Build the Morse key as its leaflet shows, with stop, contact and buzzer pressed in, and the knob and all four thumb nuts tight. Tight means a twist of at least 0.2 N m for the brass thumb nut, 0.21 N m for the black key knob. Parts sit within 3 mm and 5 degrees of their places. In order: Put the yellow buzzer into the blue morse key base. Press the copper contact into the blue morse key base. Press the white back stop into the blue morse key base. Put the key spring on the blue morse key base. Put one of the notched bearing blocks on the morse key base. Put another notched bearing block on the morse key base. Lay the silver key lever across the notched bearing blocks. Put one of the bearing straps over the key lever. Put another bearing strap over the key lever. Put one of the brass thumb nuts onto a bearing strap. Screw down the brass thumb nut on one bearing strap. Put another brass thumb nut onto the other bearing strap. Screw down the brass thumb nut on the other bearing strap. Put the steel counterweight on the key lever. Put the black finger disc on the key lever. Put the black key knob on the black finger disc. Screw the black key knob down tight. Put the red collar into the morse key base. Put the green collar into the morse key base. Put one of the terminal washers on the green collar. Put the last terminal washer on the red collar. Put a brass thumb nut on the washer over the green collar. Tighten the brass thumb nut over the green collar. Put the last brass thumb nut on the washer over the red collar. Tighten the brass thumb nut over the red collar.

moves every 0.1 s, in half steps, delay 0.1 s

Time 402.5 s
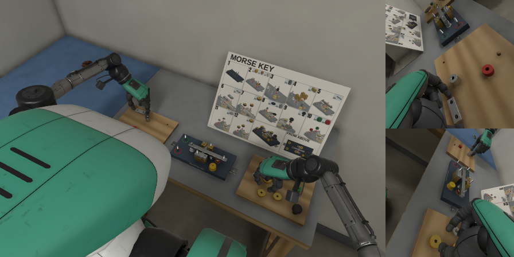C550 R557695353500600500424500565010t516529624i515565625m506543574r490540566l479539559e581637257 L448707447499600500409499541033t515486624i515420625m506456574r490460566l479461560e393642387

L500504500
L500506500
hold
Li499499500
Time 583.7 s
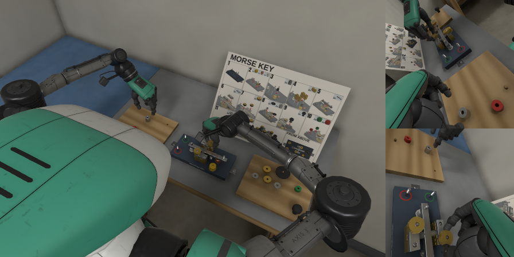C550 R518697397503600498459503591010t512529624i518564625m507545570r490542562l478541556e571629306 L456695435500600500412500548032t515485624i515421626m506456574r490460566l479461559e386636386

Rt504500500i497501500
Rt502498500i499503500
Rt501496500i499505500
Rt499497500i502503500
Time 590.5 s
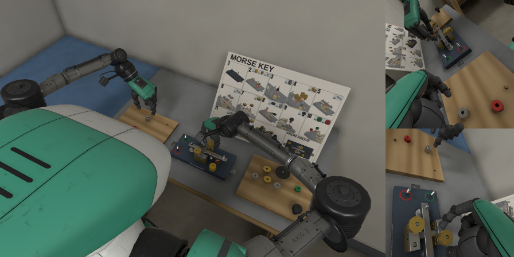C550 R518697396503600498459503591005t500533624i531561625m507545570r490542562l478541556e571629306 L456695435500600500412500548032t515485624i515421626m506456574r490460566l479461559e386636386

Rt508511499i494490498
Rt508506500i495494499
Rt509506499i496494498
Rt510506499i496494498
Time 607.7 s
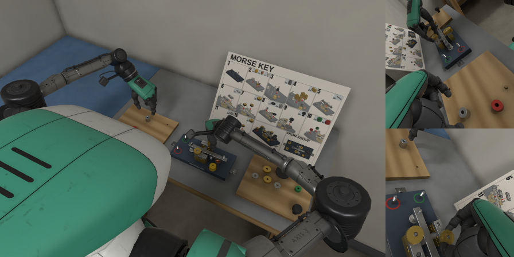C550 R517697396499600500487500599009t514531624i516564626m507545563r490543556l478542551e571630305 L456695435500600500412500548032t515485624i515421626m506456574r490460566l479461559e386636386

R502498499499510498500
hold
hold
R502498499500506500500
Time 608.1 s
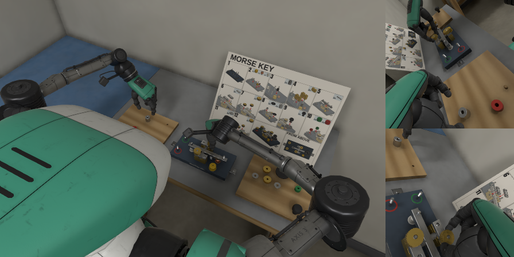C550 R517697396500600500491500600009t513531624i516564626m507545563r490543556l478542551e571630306 L456695435500600500412500548032t515485624i515421626m506456574r490460566l479461559e386636386

R502498499500510500500t509537483i507461480
R501498497500510500500t509539481i507460478
R501498497500510500500i508459478
R502498499500510500500t510539480
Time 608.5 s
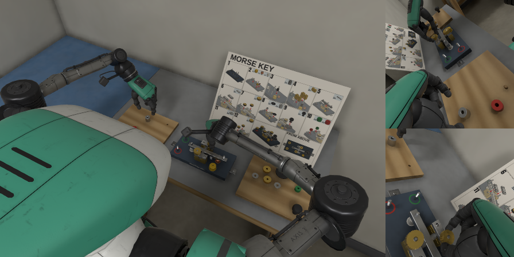C550 R517697396500600500498500600008t512531624i516564626m507545563r490543556l478542551e571630306 L456695435500600500412500548032t515485624i515421626m506456574r490460566l479461559e386636386

R502498499500510500500
R502498499500510500500
R502498499500510500500
R502498499499510498500
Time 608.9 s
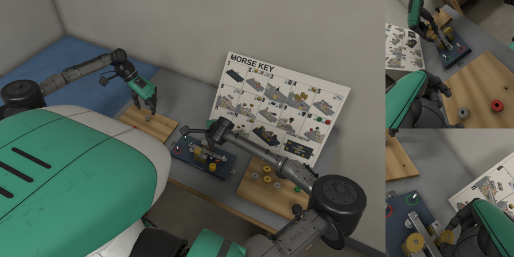C550 R517697396499600500505500600008t513531624i516564626m507545562r490543556l478542551e570630307 L456695435500600500412500548032t515485624i515421626m506456574r490460566l479461559e386636386

R502498499499510498500
R502498499500510500500
R502498499500510500500t511539480
R504498498500510500500
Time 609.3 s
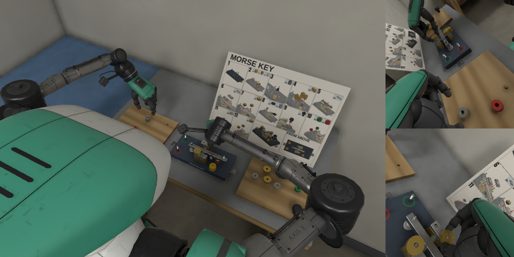C550 R517697396500600500512500599008t513531624i516564626m507545562r490543556l478542551e569631308 L456695435500600500412500548032t515485624i515421626m506456574r490460566l479461559e386636386

R504498498500510500500
R501498497500512500500
R501498497499510498500
R501498497499508498500
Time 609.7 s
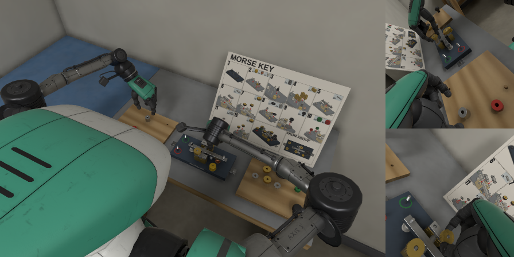C550 R517697396500600500518500598008t514531624i516564626m507545562r490543556l478542551e569631309 L456695435500600500412500548032t515485624i515421626m506456574r490460566l479461559e386636386

R502498499500506500500
Re497492504
R501498497500504500500
Rt511539480i508460478
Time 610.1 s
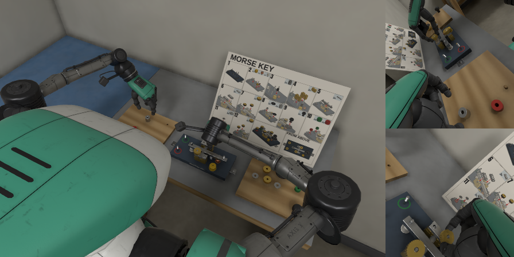C550 R517697396500600500521500598008t514531624i516564626m507545562r490543556l478542551e568630309 L456695435500600500412500548032t515485624i515420626m506456574r490460566l479461559e386636386

R502498499498504501500
R501498497498506501500
R501498497
R501498497500504500500
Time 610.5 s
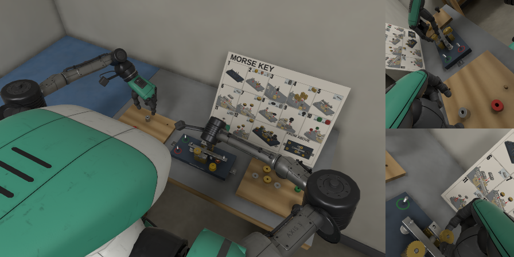C550 R517697396500600500524500597008t514531624i516564626m507545562r490543556l478542551e568630310 L456695435500600500412500548032t515485624i515421626m506456574r490460566l479461559e386636386

R501498497500504500500
R501498497500504500500
R501498497500504500500
R501498497500508500500
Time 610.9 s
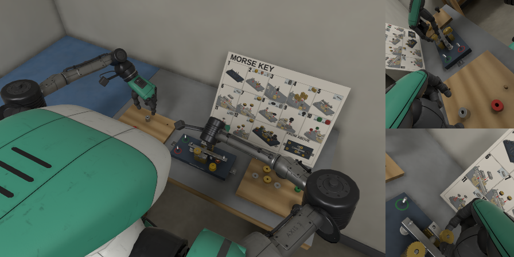C550 R517697396500600500526500597008t514531624i516564626m507545562r490543556l478542551e568630310 L456695435500600500412500548032t515485624i515420626m506456574r490460566l479461559e386636386

R501498497500510500500
R501498497499510498500
R501498497499510498500t512539480
hold
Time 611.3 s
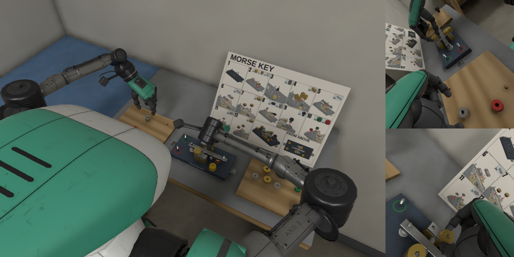C550 R518697396500600500532500595008t515531624i516564626m507545562r490543556l478542551e567631311 L456695435500600500412500548032t515485624i515421626m506456574r490460566l479461559e386636386

hold
hold
R501498497498506501500
R501498497498510501500
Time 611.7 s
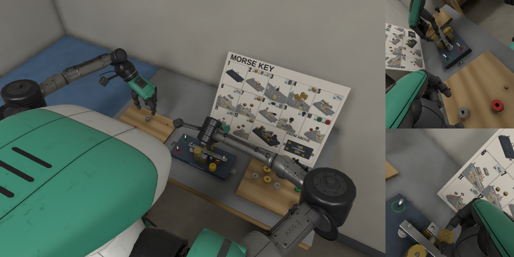C550 R518697396500600500534500594008t516531624i516564626m507545562r490543556l478542551e567631311 L456695435500600500412500548032t515485624i515420626m506456574r490460566l479461559e386636386

R501500497500510500500
R498500496500510500500
R498498496500512500500
R499500498500512500500
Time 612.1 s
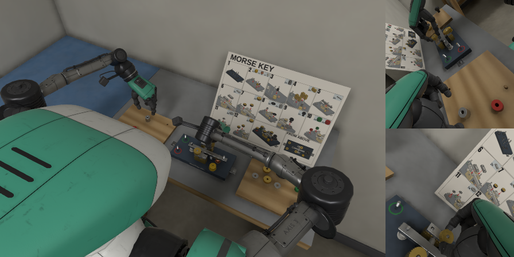C550 R518697396500600500540500592008t516531624i516564626m507545562r490543556l478542551e566631312 L456695435500600500412500548032t515485624i515421626m506456574r490460566l479461559e386636386

R499500498500510500500
R501498497500510500500
R501498497498512501500
R501498497498512501500
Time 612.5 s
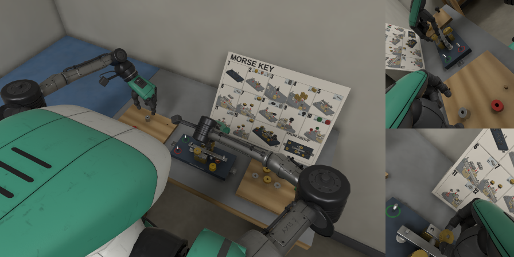C550 R518697396500600500546500589008t515531624i516564626m507545562r490543556l478542551e565631314 L456695435500600500412500548032t515485624i515421626m506456574r490460566l479461559e386636386

R501498497500512500500
R501498497500512500500
R499498498499510498500
R499498498499510498500
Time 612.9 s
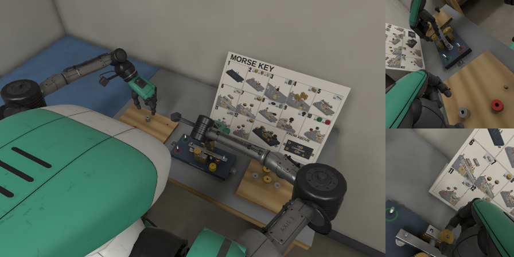C550 R518697396500600500552500585008t515531624i516564626m507545562r490543556l478542551e564632315 L456695435500600500412500548032t515485624i515420626m506456574r490460566l479461559e386636386

R501498497500508500500
hold
hold
Rt507522492i502478492 Lt500494500i500506500
Rt500499500i500499500 Lt500490500i500511500
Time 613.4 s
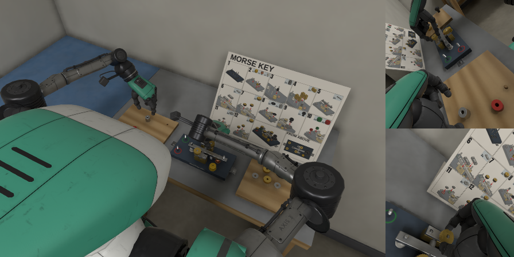C550 R518697396500600500555500584008t515531624i516564626m507545562r490543556l478542551e564632315 L456695435500600500412500548032t515485624i515421626m506456574r490460566l479461559e386636386

Ri500501500 Lt500495500i500504500m500500499r500500499
Rt500499500i501501500 Lt499500500i500501500m499500500
Rt501499500i501501500 Lt500497500i500503500m499500500
Rt501498500i501501500 Lt500497499i500506499m500501500
